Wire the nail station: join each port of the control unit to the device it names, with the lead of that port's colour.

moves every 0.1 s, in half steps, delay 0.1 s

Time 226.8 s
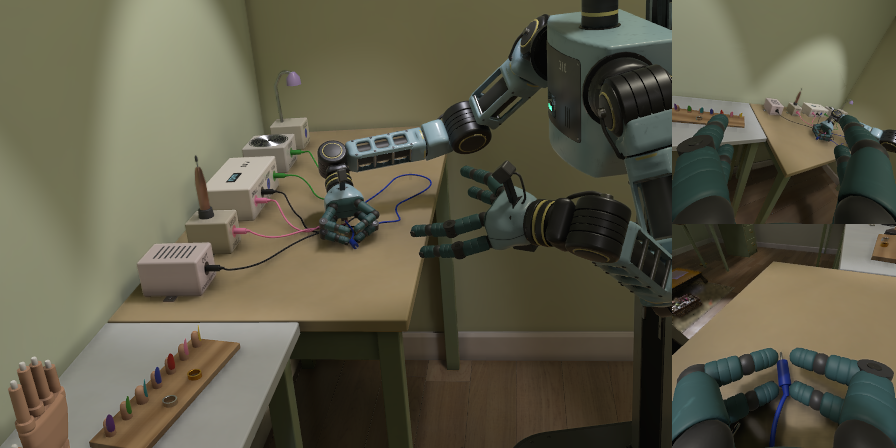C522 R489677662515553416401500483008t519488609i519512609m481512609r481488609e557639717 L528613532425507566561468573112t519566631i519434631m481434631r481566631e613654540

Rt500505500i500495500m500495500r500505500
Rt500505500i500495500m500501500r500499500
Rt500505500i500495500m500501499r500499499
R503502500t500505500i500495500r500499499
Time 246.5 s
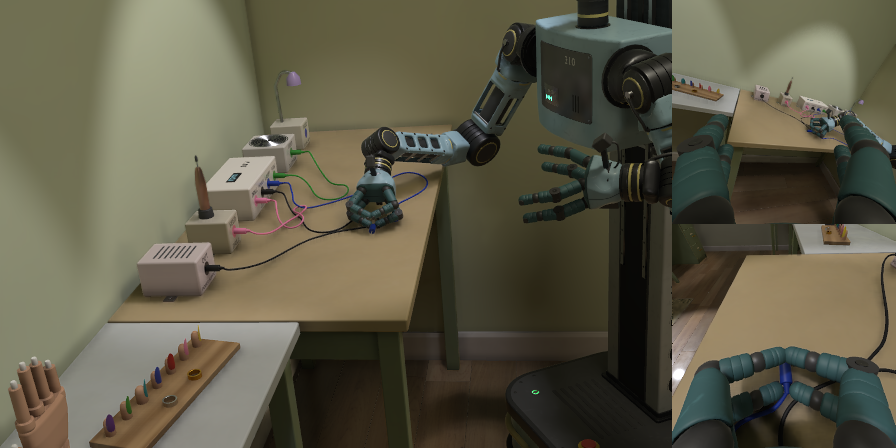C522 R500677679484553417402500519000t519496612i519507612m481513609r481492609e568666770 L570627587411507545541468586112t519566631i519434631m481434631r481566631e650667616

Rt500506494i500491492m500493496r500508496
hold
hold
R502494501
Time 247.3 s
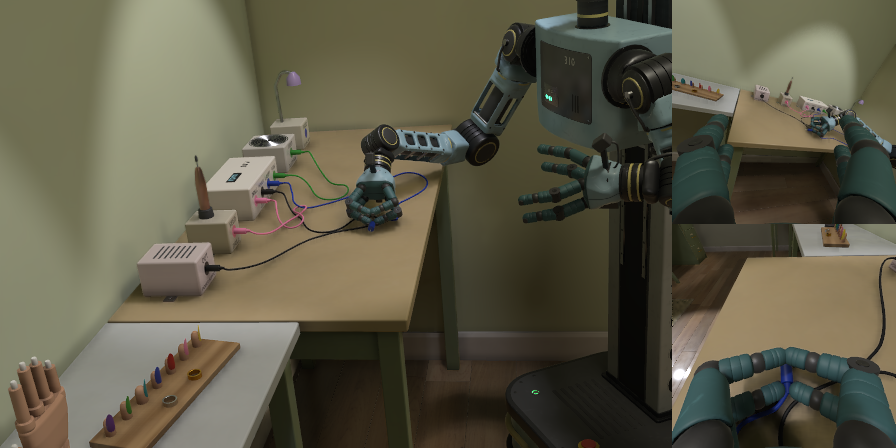C522 R500675679484553417402500519000t519496610i519507611m481513609r481493609e568665770 L569627587411507545541468586112t519566631i519434631m481434631r481566631e650667616

R500450503
R500462503
hold
hold
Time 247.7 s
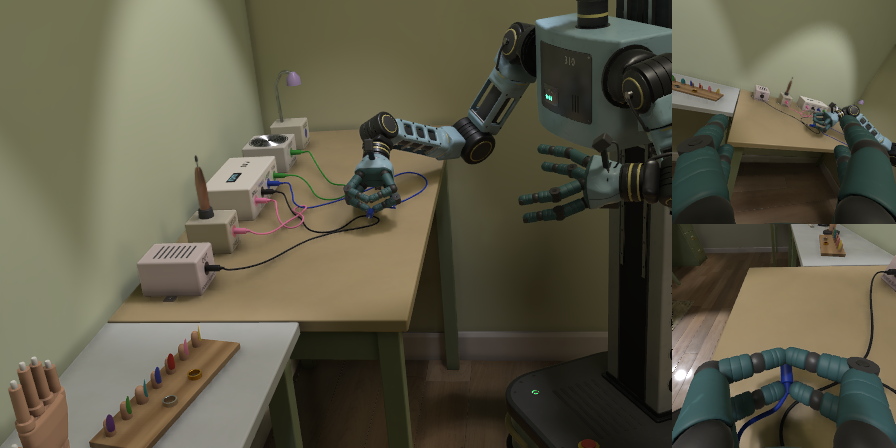C522 R500668680484553417402500519000t519496610i519507611m481513609r481493609e565664770 L569627587411507545541468586112t519566631i519434631m481434631r481566631e650667616

hold
hold
R496490526500512500500
R490480555503524500500
R485474590503534500500
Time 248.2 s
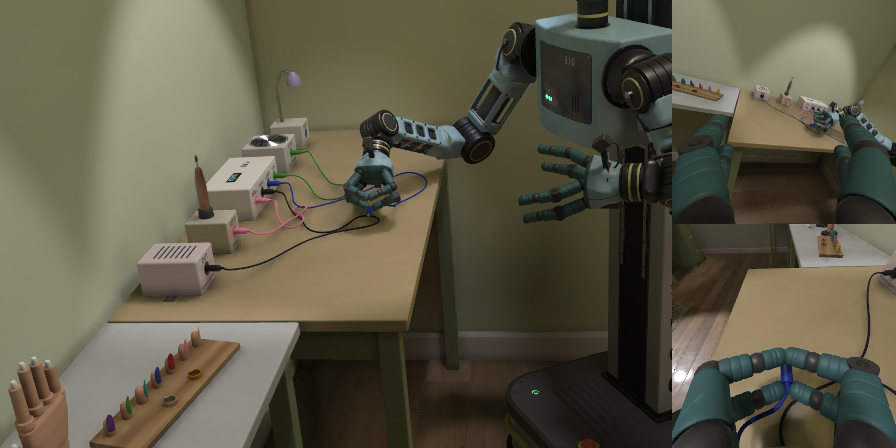C522 R499666681482553417402500522000t519496610i519507611m481513609r481493609e565664770 L569627587411507545541468585112t519566631i519434631m481434631r481566631e650667616

R481470612503540500500
R479474625503542500500
R477478631503542500500
R478482634503540500500
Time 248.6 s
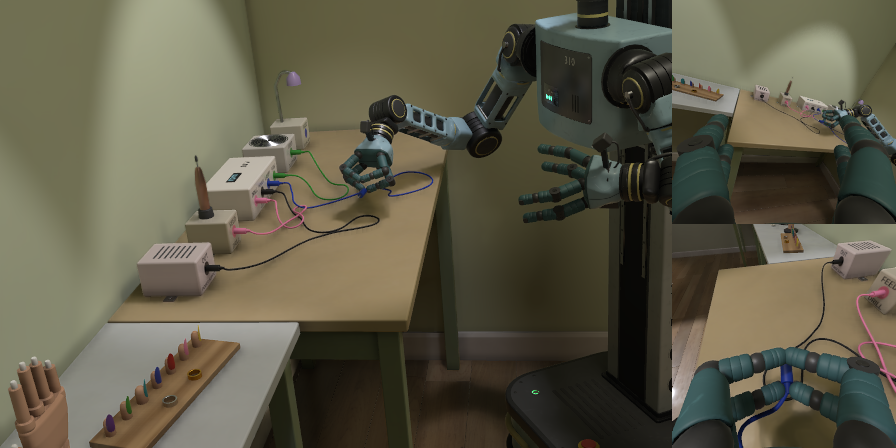C522 R496662700464555424410500543000t519496610i519507611m481513609r481493609e571664780 L570627587411507545541468585112t519566631i519434631m481434631r481566631e650667616

R478484637503538500500
R480488638501538498500
R481490636501536498500
R481494636500536500500
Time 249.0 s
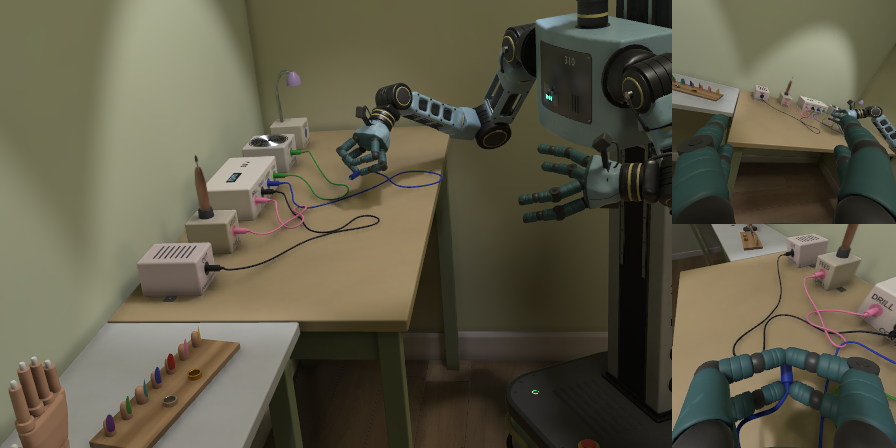C522 R492660722449556435421500562000t519496610i519507611m481513609r481493609e580662789 L569627587411507545541468585112t519566631i519434631m481434631r481566631e650667616

R481494636502534501500
R480496638502534501500
R480498638500534500500
R480502638500534500500
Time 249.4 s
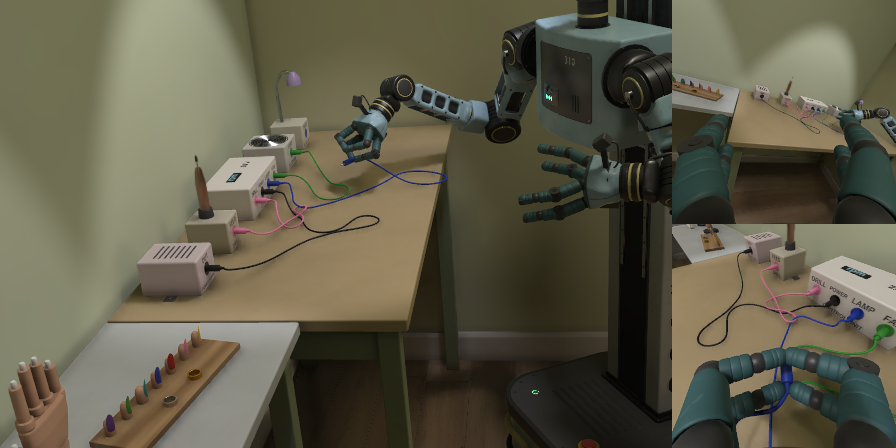C522 R488659745437556445434500575000t519496610i519507611m481513609r481493609e588661794 L569627587411507545541468585112t519566631i519434631m481434631r481566631e650667616

R483502638500534500500
R483504638500532500500
R483504638500532500500
R481506639502532501500
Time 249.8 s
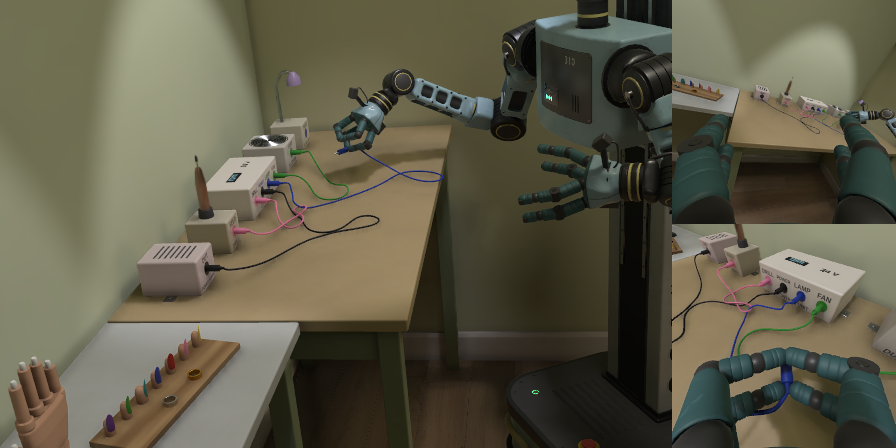C522 R485659768429555457449501586000t519496610i519507611m481513609r481493609e593660796 L569627587411507545541468586112t519566631i519434631m481434631r481566631e650667616

R481506636502532501500
R481508636500534503500
R481508636499534502500
R480510638499534502500
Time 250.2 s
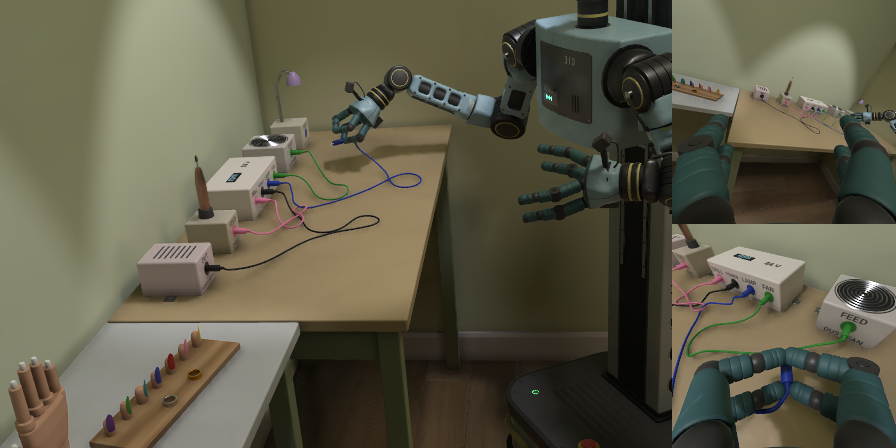C522 R481660790422555471465500594000t519496610i519507611m481513609r481493609e594659797 L569627587411507545541468586112t519566631i519434631m481434631r481566631e650667616

R480512638500534503500
R478514637502534501500
R479516635502534501500
R478518634502536501500
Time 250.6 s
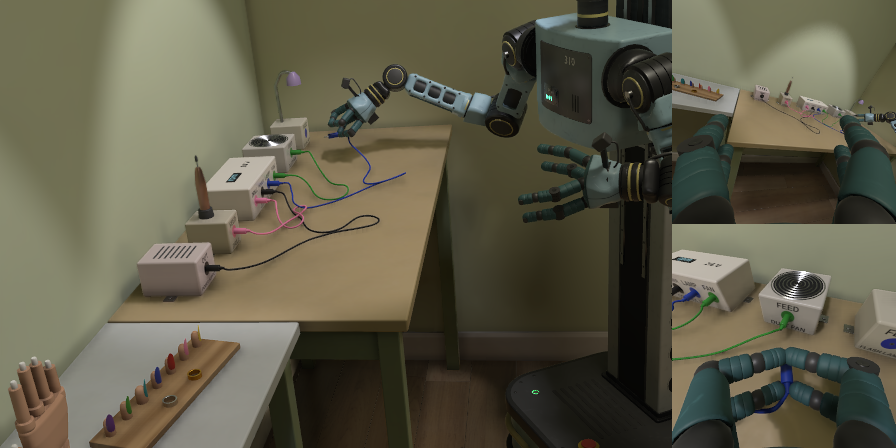C522 R477662813417554485483500599000t519496610i519507611m481513609r481493609e592658798 L569627587411507545541468586112t519566631i519434631m481434631r481566631e650667616

R476522633500536503500e471482513
R474524626500538503500
R473528616500538503500
R476526591502534501500
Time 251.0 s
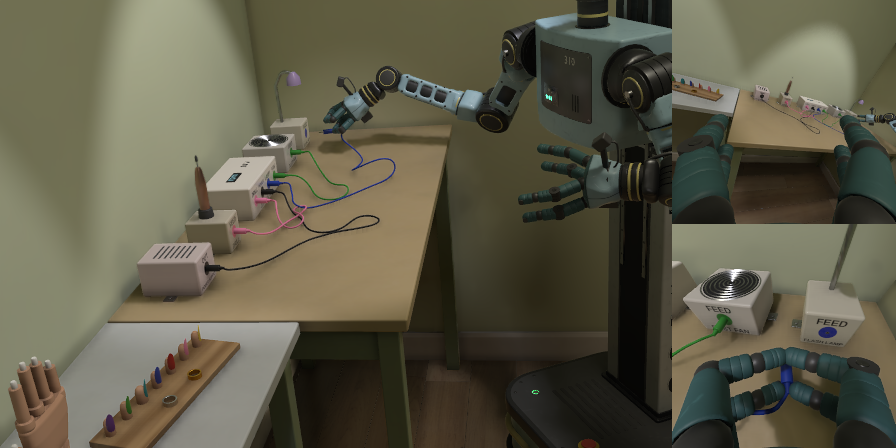C522 R473665835415553502503501600000t519496610i519507611m481513609r481493609e587655801 L569627587411507545541468586112t519566631i519434631m481434631r481566631e650667616

R479522566502528501500
R486516537
R492508519500510500500
hold
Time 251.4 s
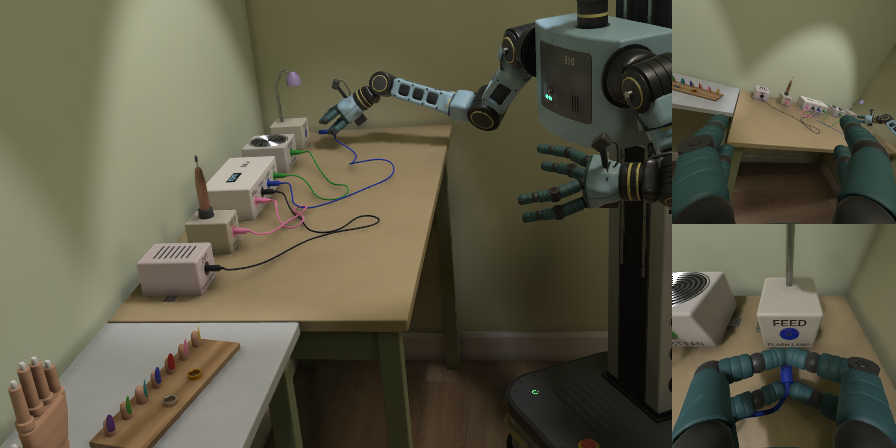C522 R469669846416553514517500599000t519496610i519507611m481513609r481493609e581653801 L569627587411507545541468586112t519566631i519434631m481434631r481566631e650667616

hold
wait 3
R502498497
hold
hold
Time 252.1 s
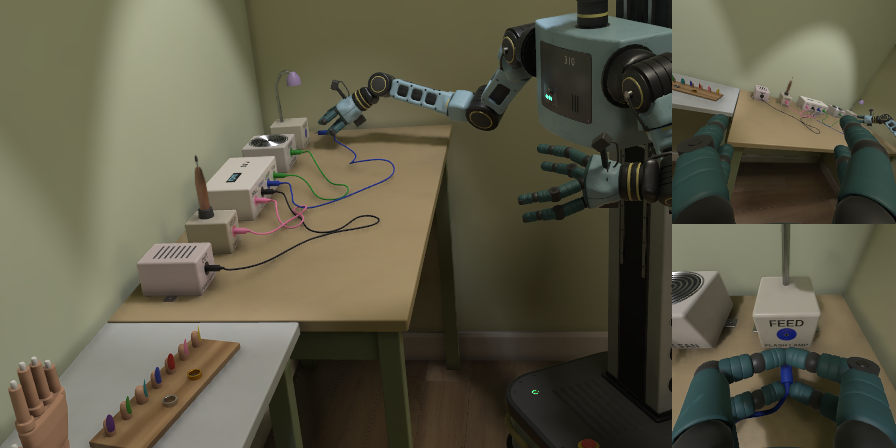C522 R469669847417553515518500598000t519496610i519507611m481513609r481493609e580653801 L569627587411507545541468586112t519566631i519434631m481434631r481566631e650667616

hold
hold
R493498503
R487496505
R478496506
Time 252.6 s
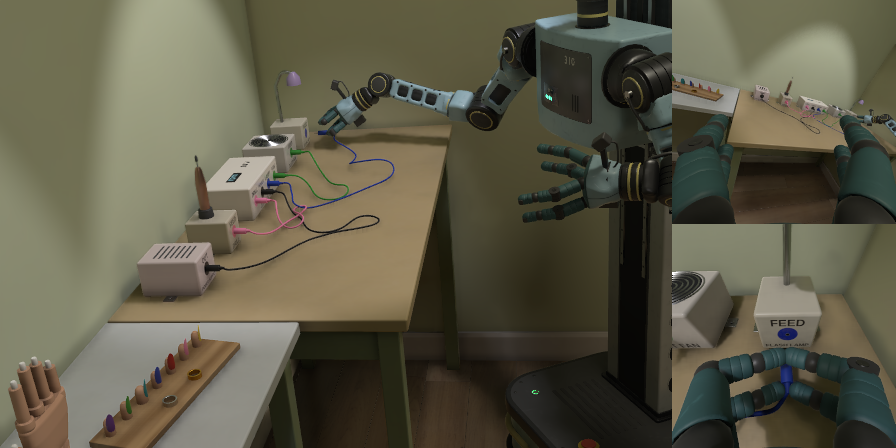C522 R469669846417553515518500598000t519496610i519507611m481513609r481493609e580653801 L569627587411507545541468586112t519566631i519434631m481434631r481566631e650667616

R475496507
R477498505
R479498505
R482498502
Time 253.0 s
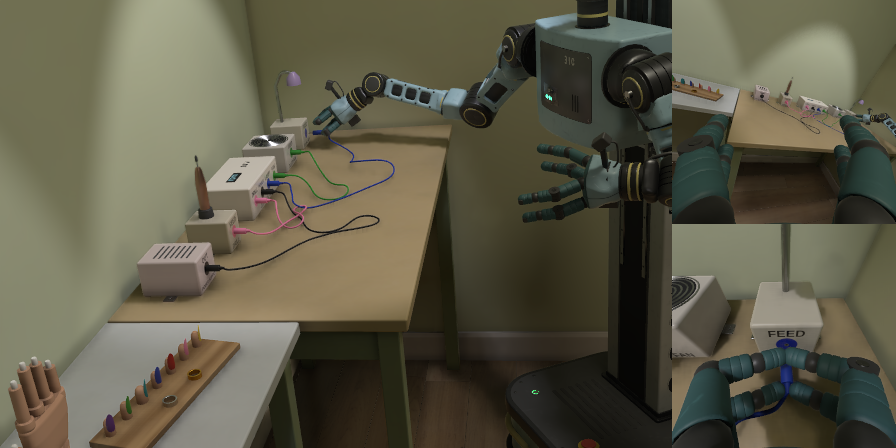C522 R465669848417553515518501598000t519496610i519507611m481513609r481493609e576651801 L569627587411507545541468586112t519566631i519434631m481434631r481566631e650667616

R482498502
R482500502
R480498500
R479500502
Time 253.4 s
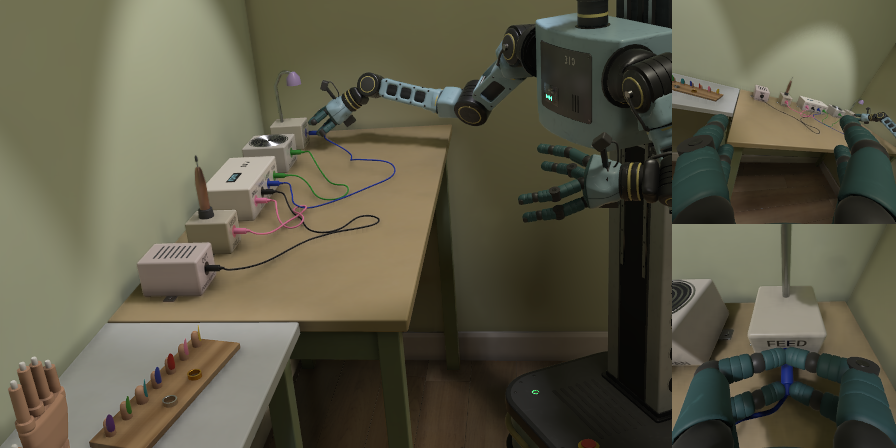C522 R462669848417553515518500598000t519496610i519507611m481513609r481493609e573649801 L570627587411507545541468586112t519566631i519434631m481434631r481566631e650667616

R479500502
R476502503
R478502504
R475502504m500493497
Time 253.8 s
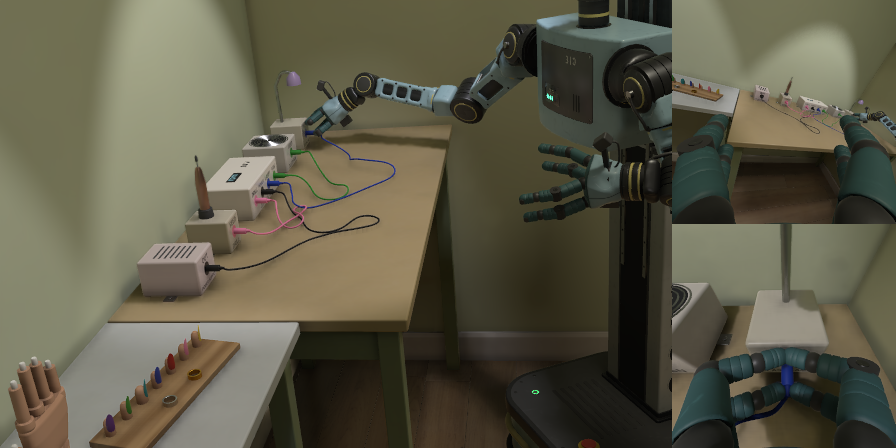C522 R459669849417553515518501598000t519496610i519506610m481513608r481494608e570647801 L570626587411507545541468586112t519566631i519434631m481434631r481566631e650667616

Rr500507497
R483502503502500501500
R490502500
R496500499
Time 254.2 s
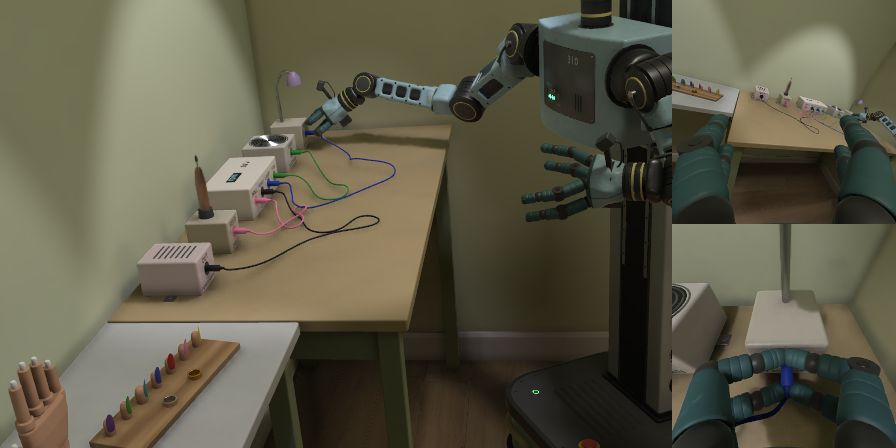C522 R459669849417553515518501598000t519496609i519506609m481513607r481493607e569647801 L571626587411507545541468585112t519566631i519434631m481434631r481566631e650667616

R501500498
hold
hold
hold
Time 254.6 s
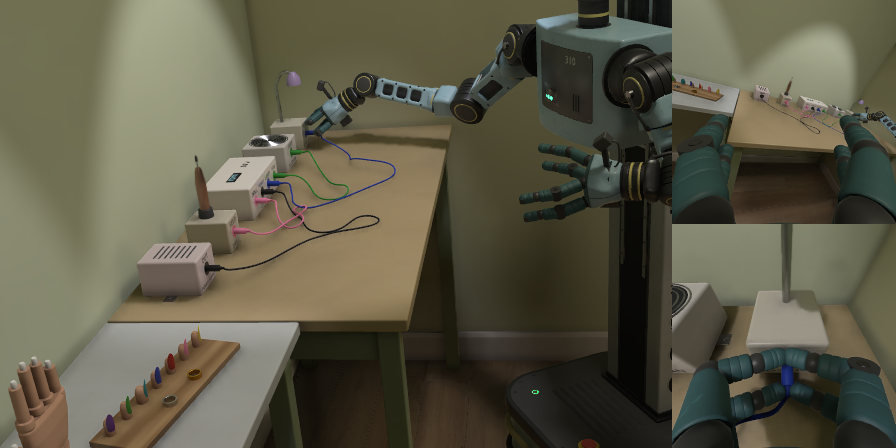C522 R459669848417553515518500598000t519496609i519507610m481513608r481494608e570648801 L570626587411507545541468586112t519566631i519434631m481434631r481566631e650667616

hold
R500502497t500503497i500494495m500494497r500504497
R502500497t500493500i500504498m500501500r500495500
R508496496t500485501i500515500m500509502r500484502
R515490496t500482501i500519501m500512502r500481502
R528476495t500485501i500515501m500513502r500484502
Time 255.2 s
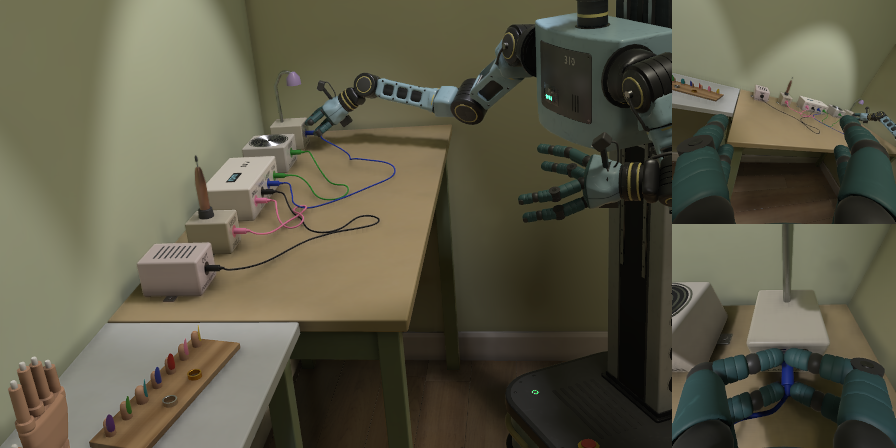C522 R460669848417553515518500598004t519490610i519510609m481515608r481490609e571648801 L569627587411507545541468586112t519566631i519434631m481434631r481566631e650667616

R539464494t500491500m500507501
R545456493m500503500r500497500
R543458491e539508511
R533468494
